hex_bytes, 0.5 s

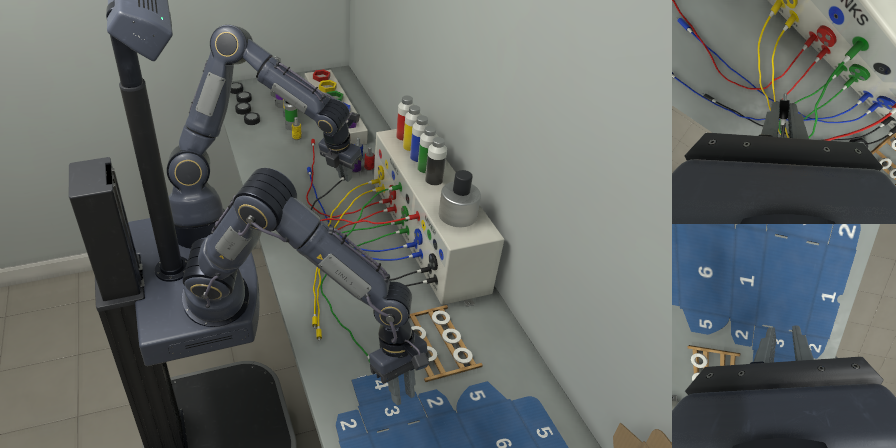R 138 1145 811, 13 97 -22, -85 0 -53, 24. L 27 1096 1505, 15 97 21, 79 1 -61, 13. Base. Camera 1301, 0 65 76, 100 0 0

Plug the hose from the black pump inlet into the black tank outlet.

800800800800800800C938E3CB27FD6D1817C32FFF800800800
